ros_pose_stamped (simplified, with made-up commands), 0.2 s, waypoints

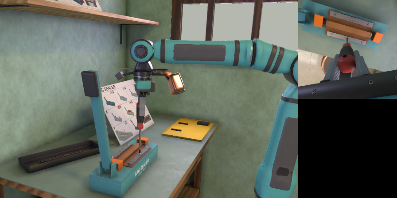R 461 231 1042, 1 -1 -100, 72 -69 1, 31. Camera -184 1004 1305, 61 -77 -21, -78 -63 3
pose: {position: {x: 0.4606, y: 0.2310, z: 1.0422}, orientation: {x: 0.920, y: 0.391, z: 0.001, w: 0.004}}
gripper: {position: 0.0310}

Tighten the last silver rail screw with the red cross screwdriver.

pose: {position: {x: 0.4619, y: 0.2305, z: 1.0510}, orientation: {x: 0.891, y: 0.455, z: 0.001, w: 0.003}}
gripper: {position: 0.0216}
